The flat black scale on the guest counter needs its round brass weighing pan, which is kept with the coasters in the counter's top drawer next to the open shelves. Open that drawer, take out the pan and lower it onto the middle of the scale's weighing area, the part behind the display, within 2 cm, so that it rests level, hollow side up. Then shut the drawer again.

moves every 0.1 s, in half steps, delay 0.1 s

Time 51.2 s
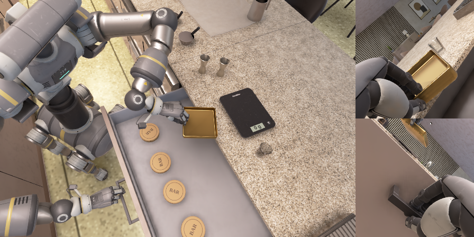C561 R453716284553583520577444530000t513538602i520550606m505549607r491536547l482535542e348651260 L516674343545589498411545505000t513464603i520455606m505455605r491464547l482465543e495622416

L594502548e503506566
L594502548e501508558
L592502548e498508552
L592500550e496510546
L592502550e497512538
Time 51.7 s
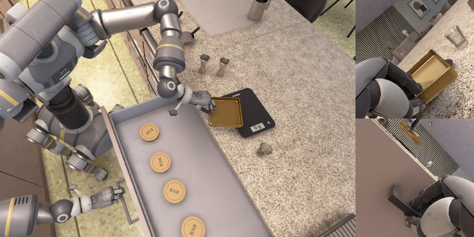C561 R453715284552583520577444530000t513538602i520550606m505549607r491536547l482535542e347651260 L542675356544590498411544505000t513464603i520455606m505455605r491464547l482465543e496624434

L590506547e498512530
L579514541e501514518
L566522533e501518510
L550532524e502520504
L535534519
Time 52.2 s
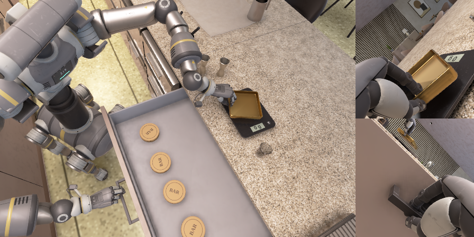C561 R453716284552583520577444530000t512538602i520550606m505549606r491536547l482535542e348651260 L564679367544590498410544505000t513464603i520455606m505455605r491464547l482465543e495627441

L517532509
L506524502
L500510500
hold
hold
